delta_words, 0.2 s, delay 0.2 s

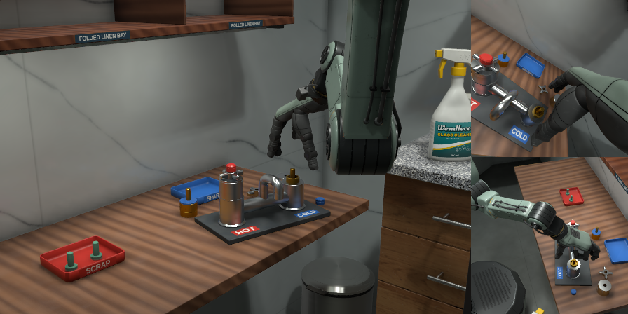R 129 381 1271, 0 100 0, -58 0 81, 115, tips 20 -12 148, 30 123 150, 8 123 150, -13 48 79. Camera 517, 0 29 96, 100 1 0

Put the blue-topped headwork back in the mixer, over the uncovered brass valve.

R left 18 up 3 near 1 ccw 1 close 13t500508501i500492500m500490500r500500500
